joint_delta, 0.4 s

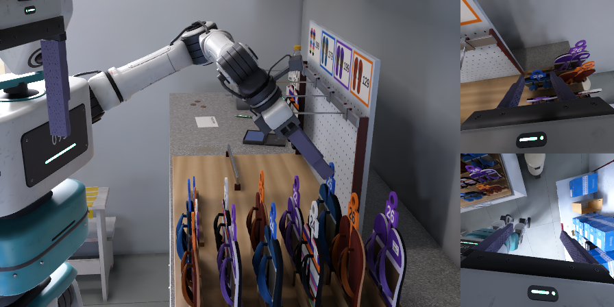R joints -2 140 39 86 -35 115 -151, 311 -312 1345, 0 0 -100, 0 -100 0, 128. L joints 118 34 -101 99 -106 88 85, 593 200 1158, 60 24 -77, 36 -93 0, 68. Torso joints 392. Base. Camera 702 -836 1572, -25 90 -36, 96 28 1

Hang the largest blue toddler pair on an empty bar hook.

R500501501497500502499500 L474496469472474454494500 T499 B500500500
